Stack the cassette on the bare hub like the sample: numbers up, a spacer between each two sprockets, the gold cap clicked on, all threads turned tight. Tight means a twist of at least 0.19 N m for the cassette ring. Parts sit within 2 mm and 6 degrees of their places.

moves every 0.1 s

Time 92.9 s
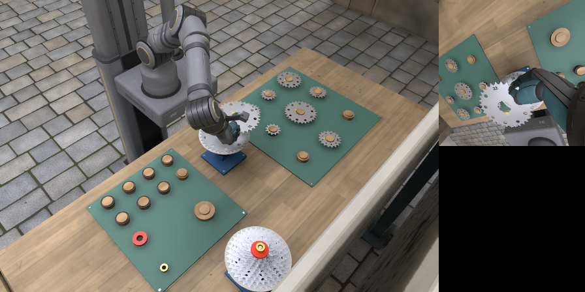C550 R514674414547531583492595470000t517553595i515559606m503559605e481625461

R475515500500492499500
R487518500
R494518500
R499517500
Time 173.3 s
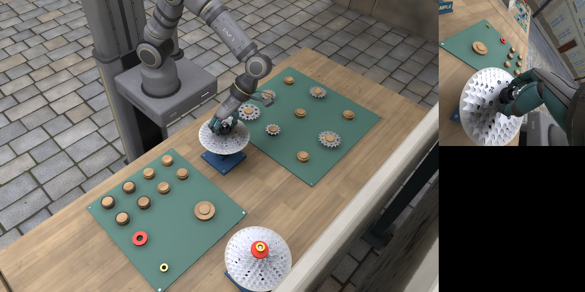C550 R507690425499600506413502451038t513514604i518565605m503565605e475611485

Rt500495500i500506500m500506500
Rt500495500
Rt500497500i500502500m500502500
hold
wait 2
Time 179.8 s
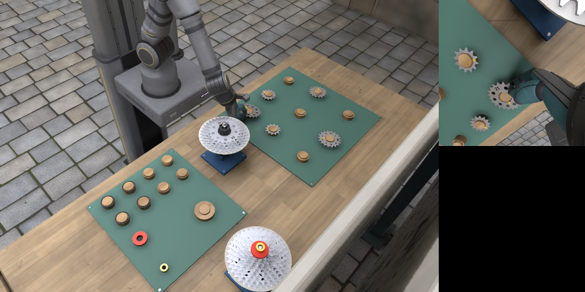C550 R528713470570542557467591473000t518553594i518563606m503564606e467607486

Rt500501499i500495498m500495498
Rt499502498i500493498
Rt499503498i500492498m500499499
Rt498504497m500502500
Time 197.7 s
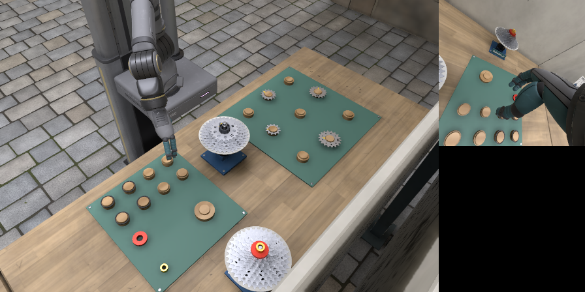C550 R469673395498600509531509405051t513507605i518571606m503571605e450604490

R451533467494476499500
R457543470494476498500e526519445
R463550473495476498500
R471556479496476498500
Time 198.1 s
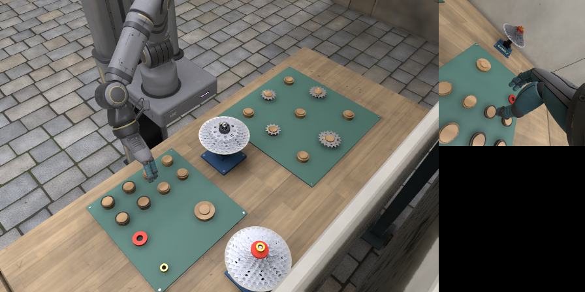C550 R454686385498600504555504416051t513507605i518571606m503571605e460610473

R477559484496477497500
R484556489496480497500
R490550493497485498500
R495539496498490499500
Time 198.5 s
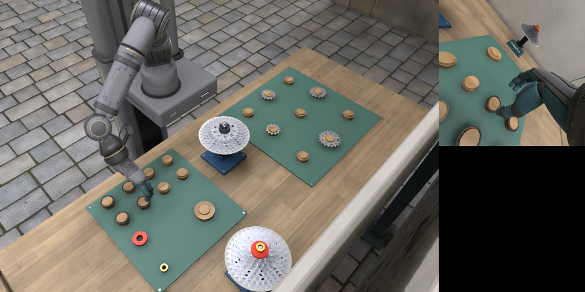C550 R448704380500600500573500431051t513507605i518571606m503571605e458619457

R498528499
R500516500
R501508500
hold
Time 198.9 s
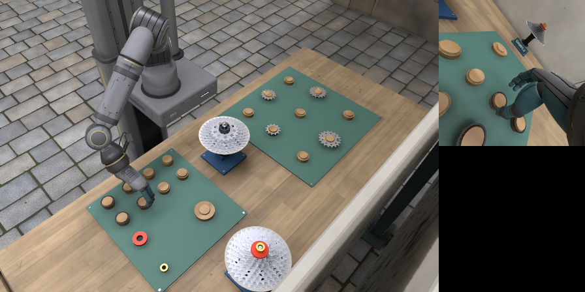C550 R447712380501600499576499435051t513507605i518571606m503571605e457623453

hold
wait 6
R500504500
R500509501
R500514501
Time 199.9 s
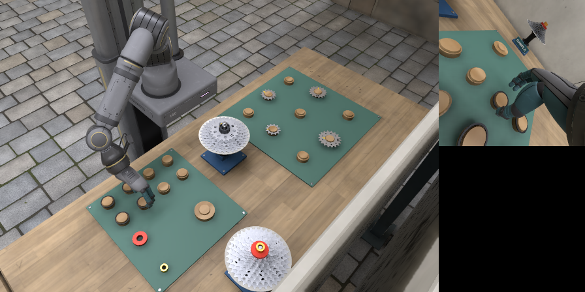C550 R447713380501600499576499434051t513507605i518571606m503571605e457623452

R500516501
R500515500
R500514500
hold
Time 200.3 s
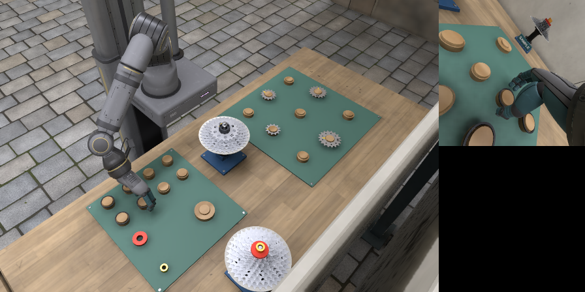C550 R447719380501600499576499434051t513507605i518571606m503571605e456625450

hold
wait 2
Rt500503500i500498500m500497500
R500500500t500505500i500496500m500495500
Ri500496500m500495500
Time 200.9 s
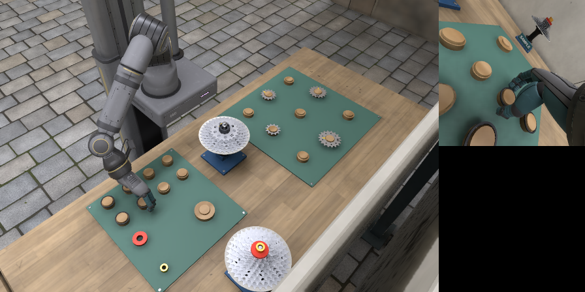C550 R447719380501600499576499434047t513509605i518570606m503569605e456626450

Rt500504500i500495500m500495500
Rt500502500i500498500m500499500
Rt500506499i500496499m500498499
Rt500500499i500499500m500499500
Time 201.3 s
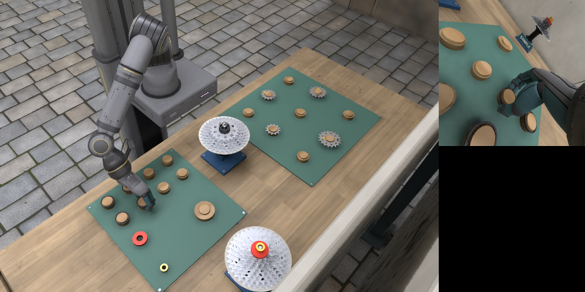C550 R447719380501600499576499434040t513513605i518566606m503565605e456626450

Rt500504500i500497500m500497500
Rt500507499i500495499m500496499
Rt501511499i500493499m500496499
Rt500508499i500495499
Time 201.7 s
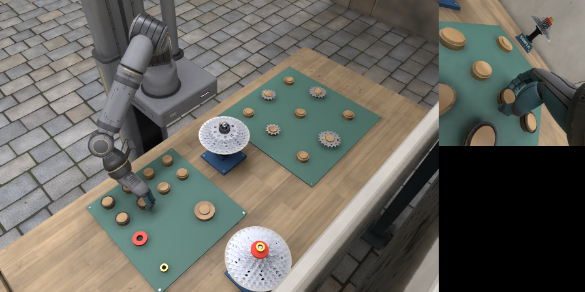C550 R447719380501600499576499435035t513515604i518563605m503564605e456626450

R500496500t500506500
R500491500t500504500i499497500m500497500
R500487500t500503500i499498500m500498500
R501485500t500502499i500499500
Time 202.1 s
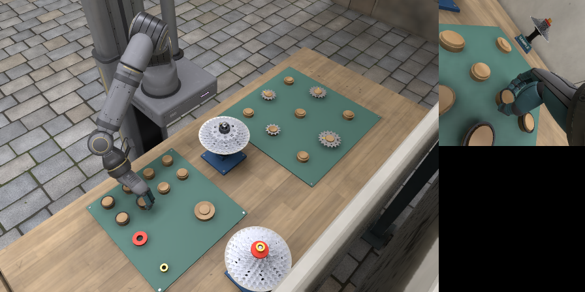C550 R447717380501600499576499435036t513515605i518563605m503563605e456625451

R502480501e504492509
R506473504t500501500i500499500e506488514
R514463510
R522456517i499500500
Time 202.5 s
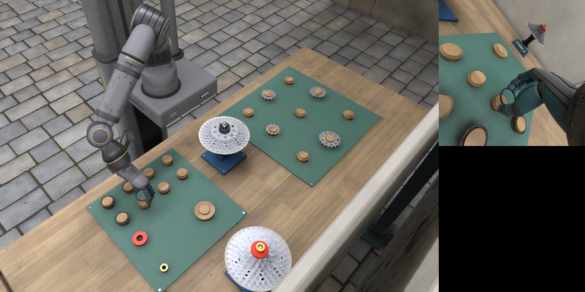C550 R448711381500600499576499434037t513513604i518563605m503563605e458621455

R532452525m500499500
R539453530
R545456535t500501500
R549460537i501500500
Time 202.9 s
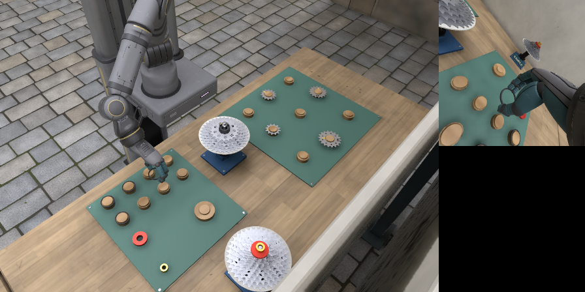C550 R460694390500600498575499434037t513513605i517564605m503563605e458610472

R551464539
R552468540
R553471541
R555474542
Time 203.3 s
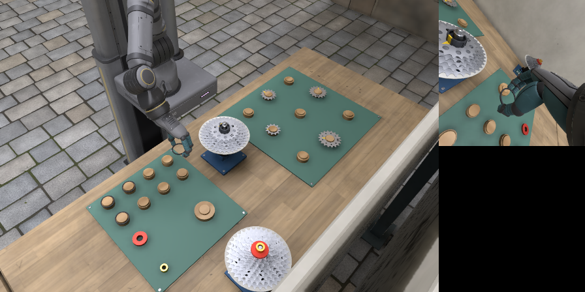C550 R475684402500600499575499434038t513513605i518564605m503563605e449604490

R556478542
R556482542
R554488541
R549495538
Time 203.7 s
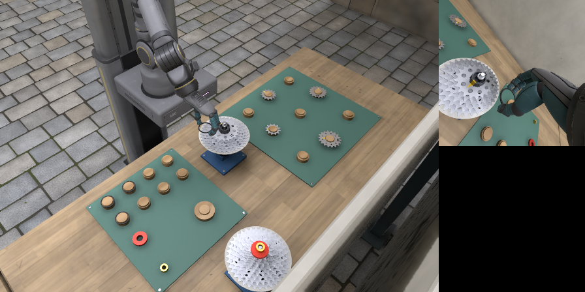C550 R496676417500600498576499435038t513513605i518564605m503563605e442604499

R539505530
R528513521
R516519512
R508520506
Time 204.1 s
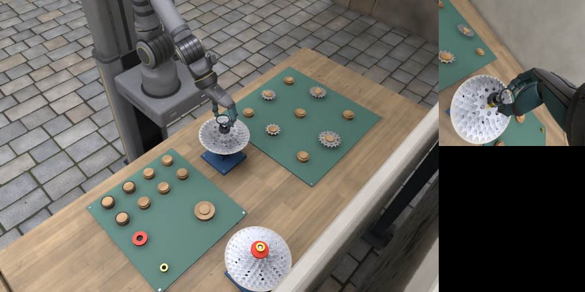C550 R506679426500600498576499435038t513513605i518564605m503563605e443604501

R503518502
R501516500
R500511499
hold
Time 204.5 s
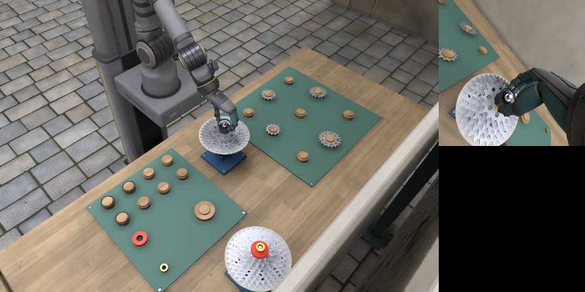C550 R507685426501600499576499434038t513513605i518564605m503563605e444604499

hold
hold
R500500499
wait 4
R502501499503500505500
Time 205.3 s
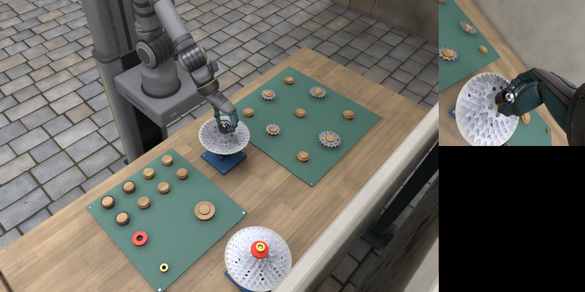C550 R507685426501600499576499435038t513513605i518564605m503563605e444604499

R503503498506500510500
R503504498506500510500
R502504498505500507500
R500503500
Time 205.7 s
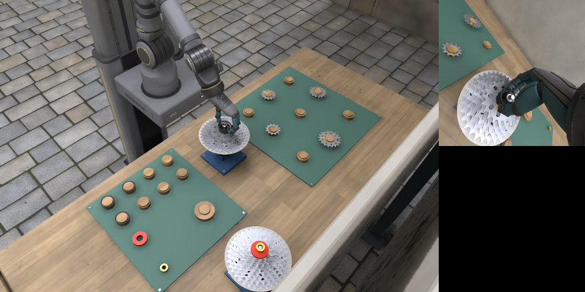C550 R508686426491599505575510435038t513513605i518564605m503563605e448604496

R499502500
R499502500499500499500
R499502500497500497500
R499503500494500494500
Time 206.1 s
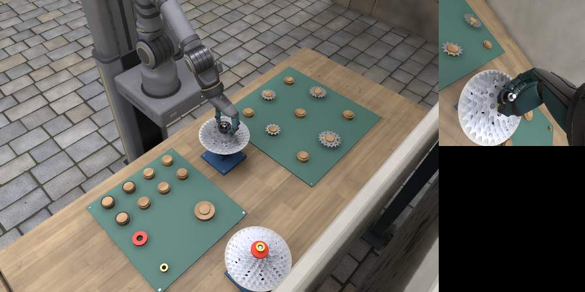C550 R507687426492600504575508435038t513513605i518564605m503563605e448604496

R499504501493500492500
R499505500494500493500
R499506500
hold
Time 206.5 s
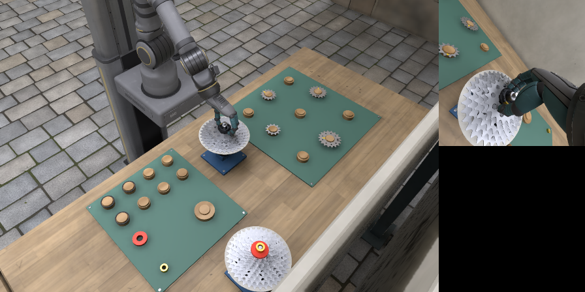C550 R507689426499600498576499435038t513513605i518564605m503563605e446604498

hold
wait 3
Rt501500500m500499500
Rt500499500i500501500m500501500
Rt500498500i500502500m500502500
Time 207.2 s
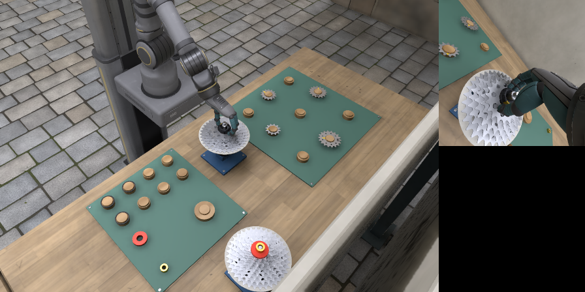C550 R507689426499600498576499435038t513513605i518564605m503563606e446604497

Rt500497500i500503500m500503500
Rt500496500i500504500m500504500
Rt500494500i500504500m500504500
hold
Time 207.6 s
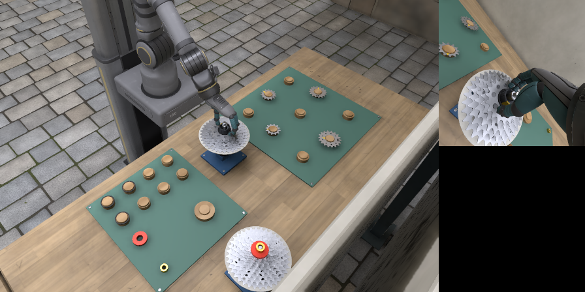C550 R507689426499600498576499435044t513510605i518567605m503567606e446604497

Rt500495500
hold
hold
hold
R504494500t500505500i499497500m500499500
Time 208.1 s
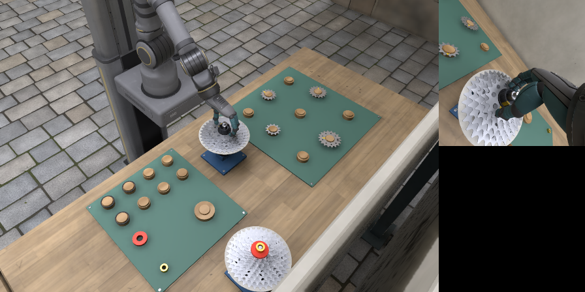C550 R507689426499600498576499435051t513505605i518569605m503569606e446604497

R509489501500499500500t500510500i499494500m500498500
R521486502500496500500t500512499i499493499m501497499
R533487505500494500500t500500499i500503500m500502500
R548492507500490500500t500496500
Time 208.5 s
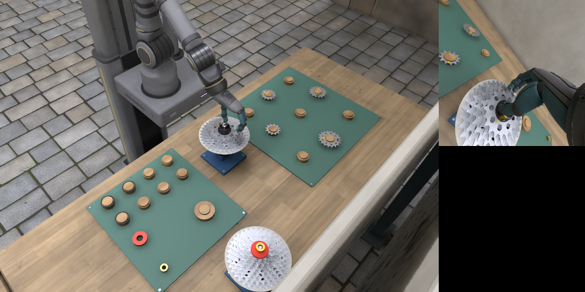C550 R513686427499600497578499437038t513514604i517564605m504567605e447604497

R559497510501488499500m500503500
R565503511501486499500
R567507511501485499500
R568510511500485499500
